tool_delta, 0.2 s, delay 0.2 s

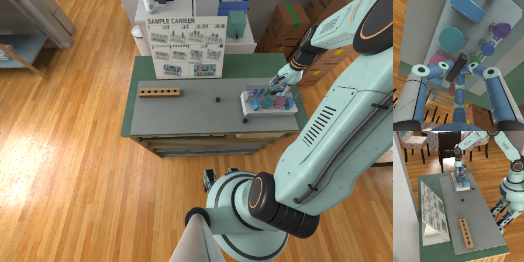R 408 547 429, 2 100 -5, -3 5 100, 9, tips 0 -18 146, 7 7 142, -7 7 143. Base. Camera 1493, 0 93 36, 100 0 0

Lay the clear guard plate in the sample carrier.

R500500500500500500526t500494501i516506504m483505504 B500500500
